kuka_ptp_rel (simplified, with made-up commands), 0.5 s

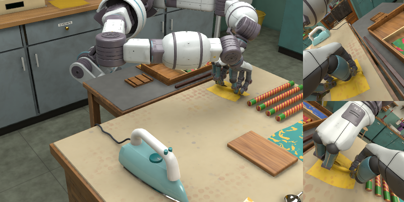R joints -35 104 72 99 118 -60 -40, 713 -431 35, -1 1 -100, 57 82 1, 0, tips 21 50 152, 31 67 154, 6 64 152. L joints 128 -5 -87 71 120 -70 -53, 631 -368 34, -1 0 -100, 57 82 0, 0, tips 21 -55 151, 30 -67 154, 6 -62 152. Torso joints 272. Base. Camera 762 -1879 808, -25 82 -51, 96 29 0

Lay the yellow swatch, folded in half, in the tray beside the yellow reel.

R: PTP_REL {A1 0.53, A2 0.05, A3 0.19, A4 -0.06, A5 0.07, A6 -0.63, A7 0.33}
L: PTP_REL {A1 0.73, A2 0.03, A3 -0.08, A4 -0.04, A5 0.74, A6 -0.10, A7 0.02}
L: GRIP(0.3)
L: SET_thumb({thumb_x -1.2, thumb_y 4.7, thumb_z 1.8})
L: SET_index({index_x 0.3, index_y -3.0, index_z 1.1})
L: SET_middle({middle_x 0.1, middle_y -1.0, middle_z 0.6})
